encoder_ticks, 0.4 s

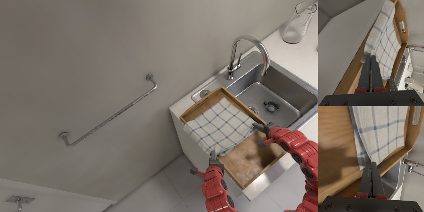R joints 54 10 23 33 75 -32 96, 506 -490 946, 68 -12 -72, 70 -20 69, 2. L joints -42 11 -28 33 -53 -33 -124, 519 -224 979, 54 -50 -68, 50 -45 74, 2. Torso joints 646. Camera 339 -16 1924, 51 -14 -85, -56 -81 -20
2665,2157,2310,2420,2904,1685,3138,2,1573,2168,1732,2423,1447,1671,635,2,646

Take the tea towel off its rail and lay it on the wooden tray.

2660,2160,2309,2418,2902,1683,3139,17,1581,2170,1732,2420,1448,1670,640,14,646
